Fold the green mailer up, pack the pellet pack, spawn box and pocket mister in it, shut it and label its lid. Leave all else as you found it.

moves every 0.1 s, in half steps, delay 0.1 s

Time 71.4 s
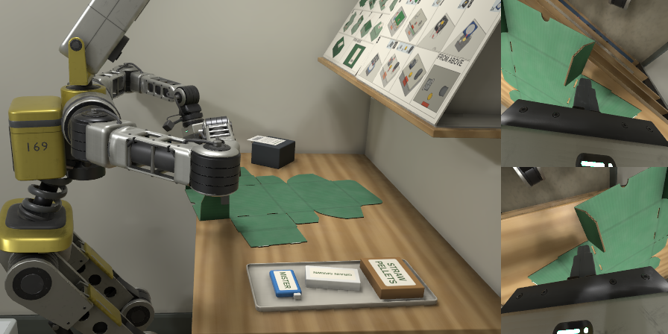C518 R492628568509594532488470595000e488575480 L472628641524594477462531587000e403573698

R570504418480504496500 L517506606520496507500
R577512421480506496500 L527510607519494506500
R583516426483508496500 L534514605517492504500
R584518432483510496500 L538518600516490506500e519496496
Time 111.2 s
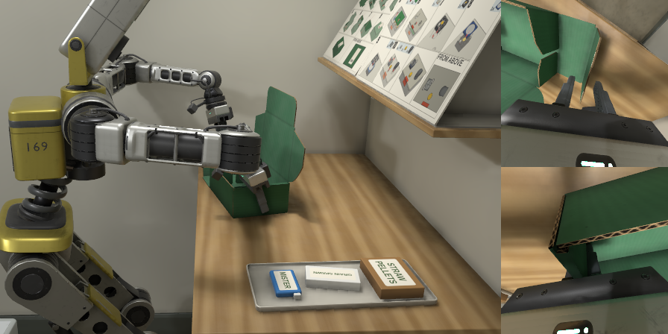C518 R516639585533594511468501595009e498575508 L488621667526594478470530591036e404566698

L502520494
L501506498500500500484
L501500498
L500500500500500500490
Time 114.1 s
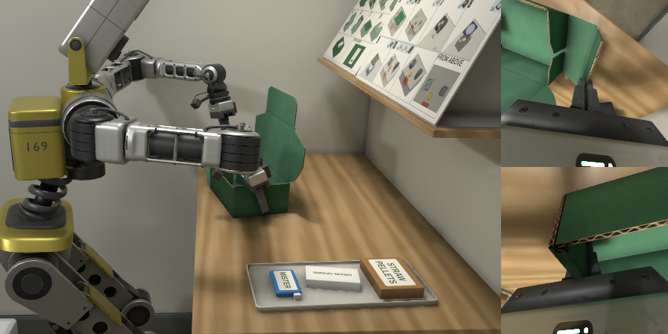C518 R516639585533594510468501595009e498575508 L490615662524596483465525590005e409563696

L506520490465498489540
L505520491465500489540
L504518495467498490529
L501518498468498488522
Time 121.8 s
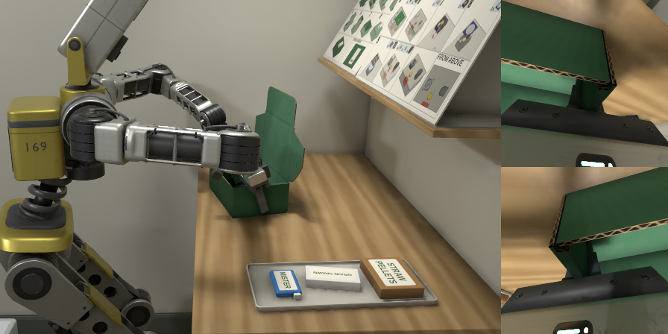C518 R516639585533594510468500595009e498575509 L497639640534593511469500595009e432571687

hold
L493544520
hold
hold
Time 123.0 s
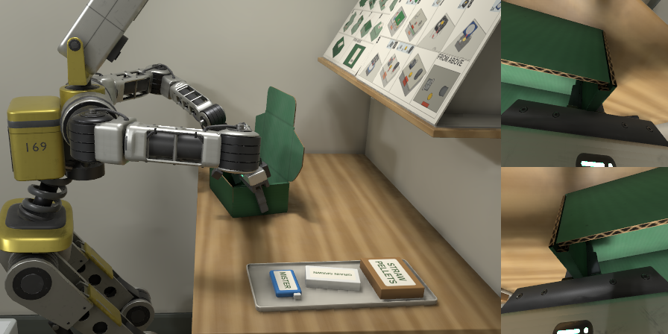C518 R516638585533594510469501595009e498575509 L497639640534594510469501595009e432571687

hold
hold
R503504503500500500510 L494538519500498503510
R503504503500500500514 L496532515500498503514
L499522507
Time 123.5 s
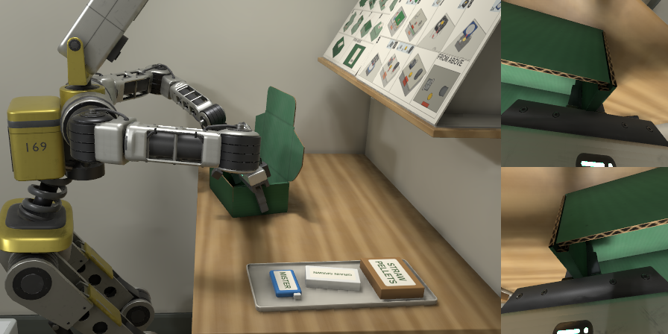C518 R516638585533594510469501595018e498575509 L497639641533594511468500595019e432571687

R502504504500500500507 L502514501501500498507
L504508498
R502500501 L505500497
R503480500503500500500 L505478497
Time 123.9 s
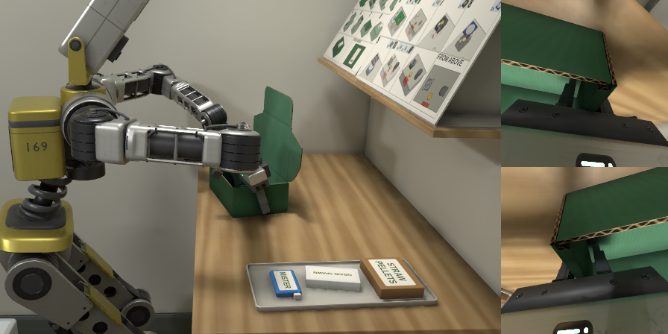C518 R516639586533594510469501595030e498575509 L497639641531594511468499595030e433571686

R504454498 L501452498
R502430494 L497426500498498499500
R499418489500504503505 L494416500496494502503
R495424472499514510500 L486424501489486507500
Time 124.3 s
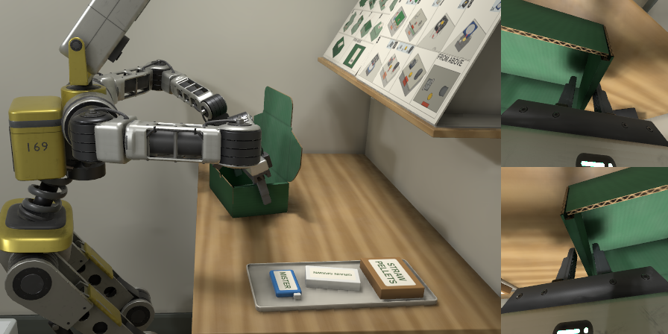C518 R517629585533594511469500595030e498571507 L497629640532594511468500595030e431566687

R489438454501524517505 L476438501484478510504
R486454446503530518500 L470454501480472512500
R484470447503530518500 L472470500480472512500
R489488470501518511500 L482486500486484507500
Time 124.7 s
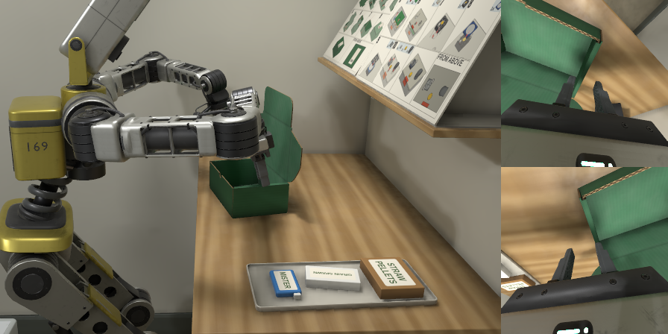C518 R514615576524597508485496599040e496565500 L492615640525597504453508588035e427561689

R498498490
R500500500500502500500
hold
hold
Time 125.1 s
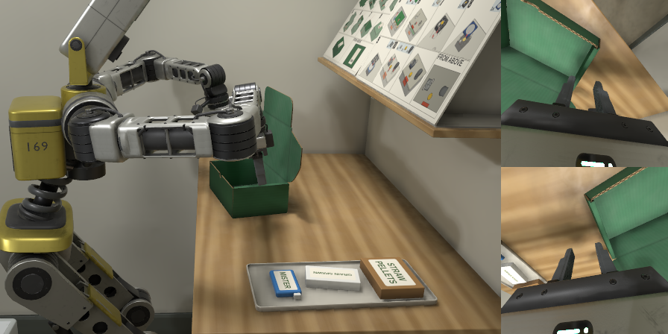C518 R513613572520598506493495600040e495564497 L490613640522598500447512584035e425561690

R500502500
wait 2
R500500497
hold
R500500500
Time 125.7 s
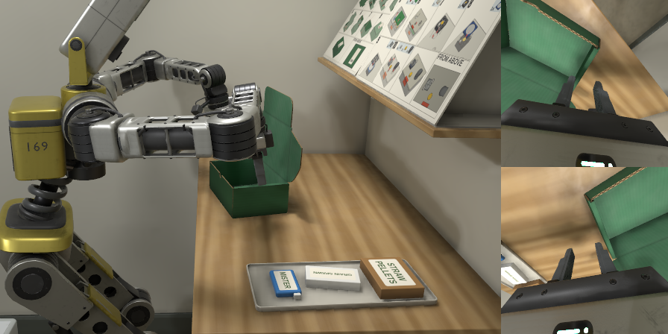C518 R513613572520598506493495600040e495564497 L490613640522598500447512584035e425561690

hold
hold
B500500503
B500500514
B500500529
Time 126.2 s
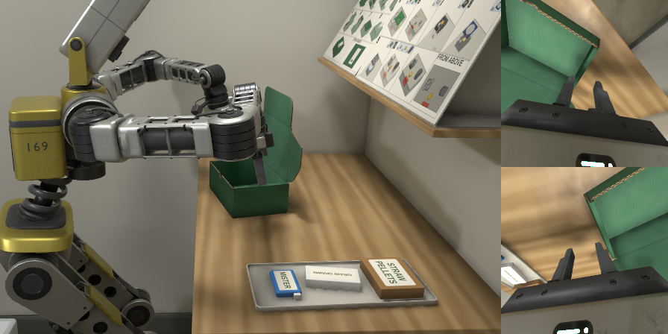C518 R513613573520598507493495600040e495564497 L489613641522598500446512584035e425561690

R499500502 L499502502500498500500 B500500543
B500500555
R500500503 L499500502 B500500564
B500500568
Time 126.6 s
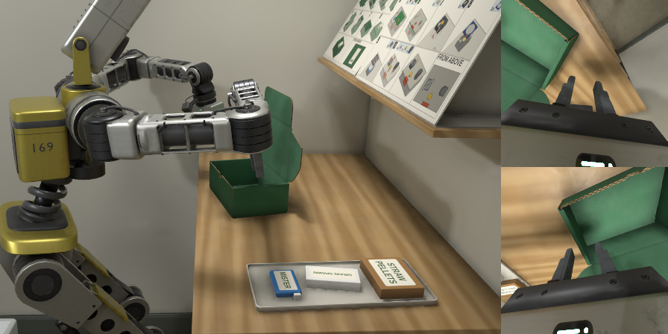C518 R511613590519598509478495597040e503564510 L478613654522598504434512574035e410561692

R499500502 L499500502 B500500570
B500500568
B500500563
B500500554
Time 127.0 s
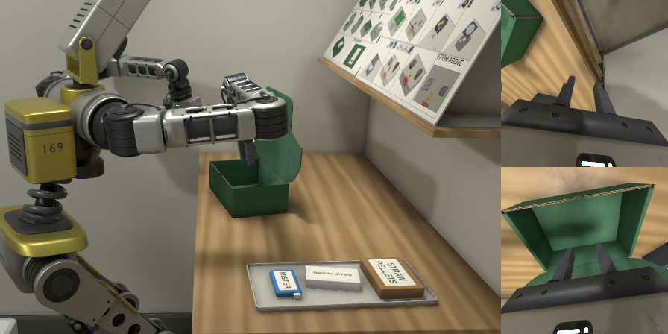C518 R504613614517598513458495591040e513564534 L458613669521597508420512559035e383561693

R501500498 B500500542
L501500498 B500500528
B500500514
R503500497 L503500500
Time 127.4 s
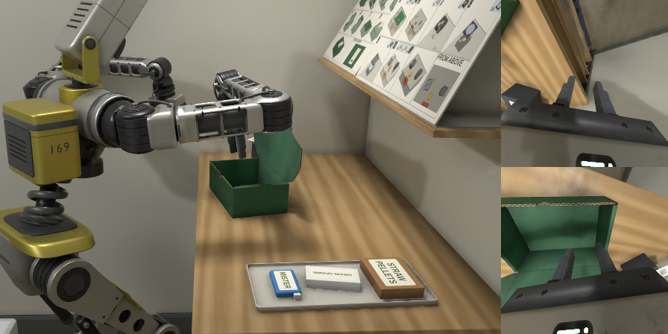C518 R498613626515598515448495585040e517564550 L445613676520597510414512549035e366561690

L503500500
hold
hold
R506500474500516503503 L500500500496496502500
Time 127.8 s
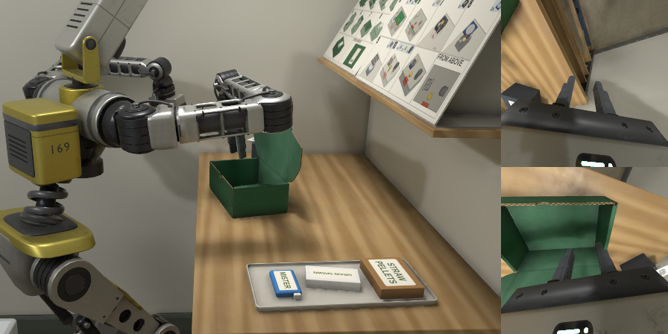C518 R498613626515598515448495585040e517564551 L446613676519598511414512549035e366561690

R515500445500534506506 L500500500490492502500
R523500423499548507500 L501500498487490502500
R527500410501556508504 L500500500483486504500
R527500403501560508500 L500500500483486504500
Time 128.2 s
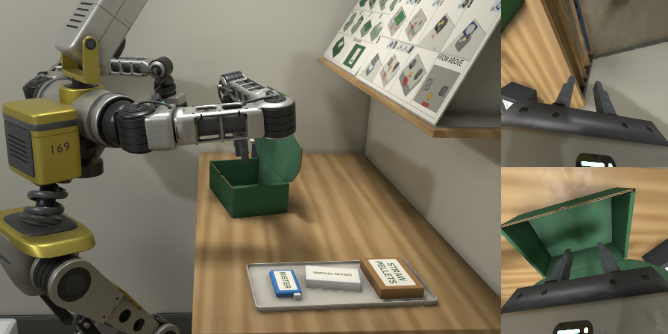C518 R502613613514598511474493596050e518565541 L446613676517598504411514543035e366562690

R527500403499562510505 L500498500483486504500
R527500403499562510500 L500500500483486504500
R527500403499562510505 L500502500482486503500
R527500403499562510500 L500500500483486504500
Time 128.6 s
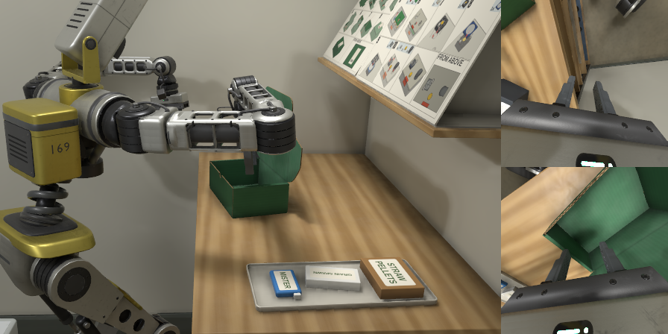C518 R508613591511599506522492597060e516567520 L446613676514599492406516530035e367563690

R529502401499560510512 L500498500485486503500
R533502402501560508500 L501500498487490502500
R533504402499562507518 L500500500493494502500
R536506402498562509500
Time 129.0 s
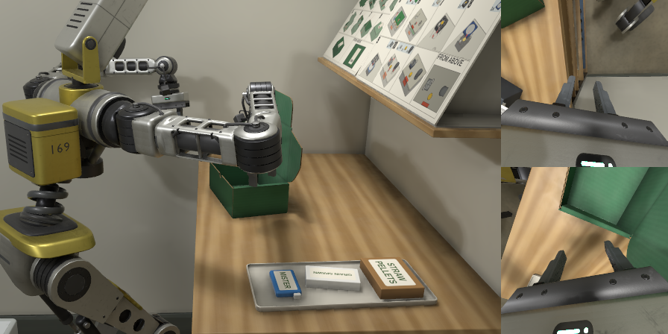C518 R515613569506600503564494576086e508570499 L446613676513598483403517520035e367564690

R539506402499560507512 L499500502499498502500
R543508403498554506500
R547508404499548504503e449512452 L500502500500500500500
R556508406500536503500e457514464 Le502504501
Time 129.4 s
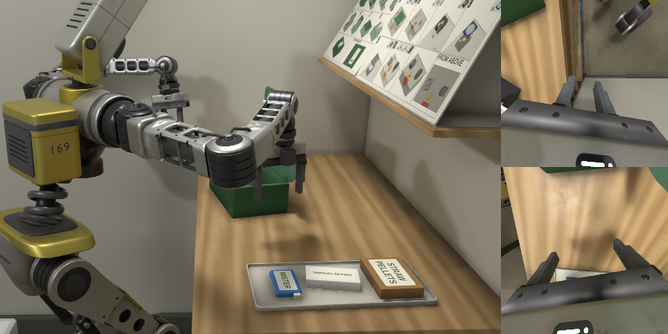C518 R524615547501600500591499541105e495573484 L446613676513598482403516519035e367564690

R563508407499524502500e468510473
R568510408499516502500e476504482 Le498490499
R569512406498512499500e483504489
R570510408498512499500e491504495
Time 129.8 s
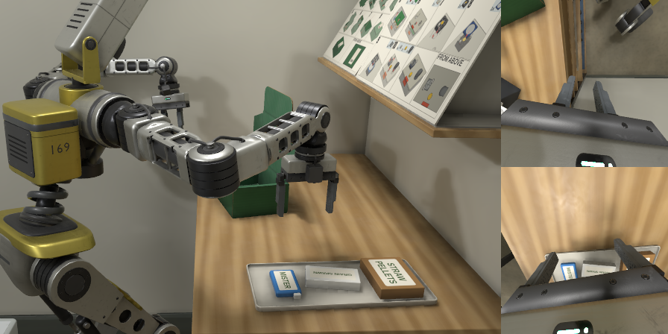C518 R538617527499600501597501524105e488575477 L446613676513598483403516519035e367564690

R571510410498512499500
R572510415498510499500
R576512420498508499500
R584516438498508499500
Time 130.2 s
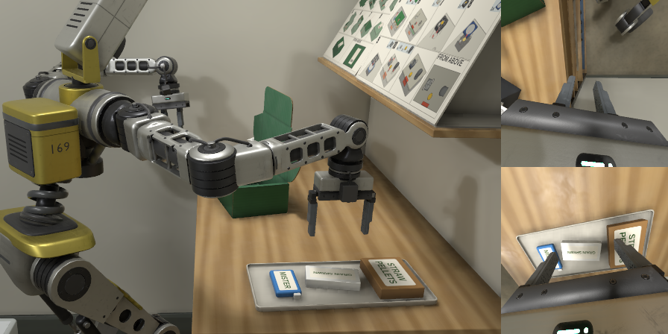C518 R553619507499600501599501515105e488575477 L446613676513598483403516519035e367563690

R590522461
R591534485498502499500
R585540501
R563542506
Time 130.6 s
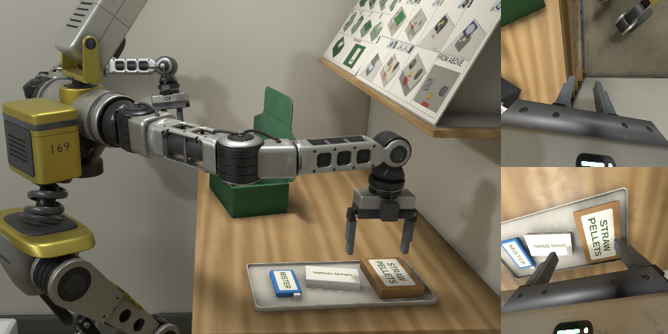C518 R572625499499600501599501510105e499573488 L446613676513598483403516519035e367563690

R536540507498498496500
R517526504
hold
hold
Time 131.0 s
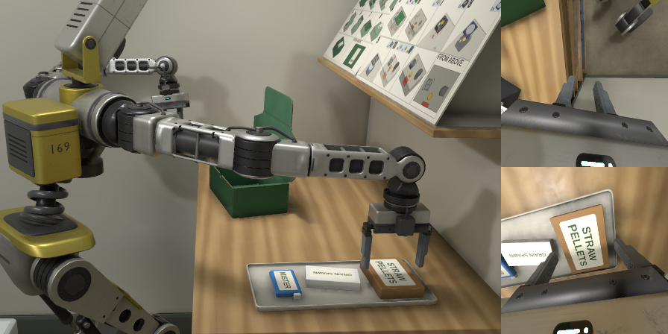C518 R579632499500600500599500511105e507573498 L446613676513598483403516519035e367563690

hold
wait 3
R500498503
hold
hold
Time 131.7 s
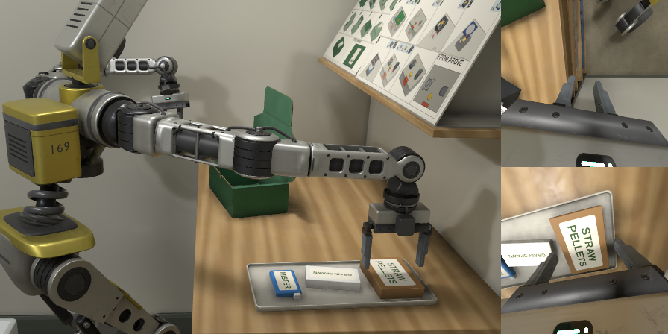C518 R579632500500600500599500511105e507573498 L446613676513598483403516519035e367563690

hold
R501514498
R500526497500498500500
R498532499
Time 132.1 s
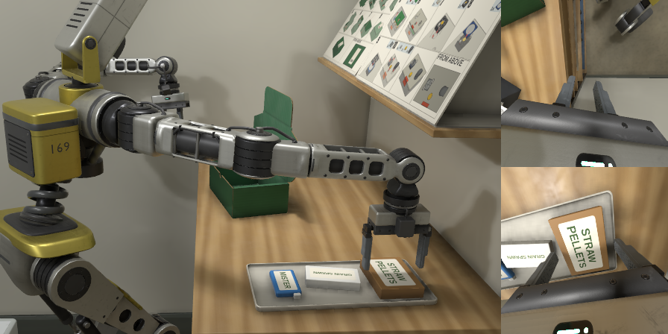C518 R579634500500600500599500511105e507573498 L446613676513598483403516519035e367563690

R500530500
R500520500
hold
hold
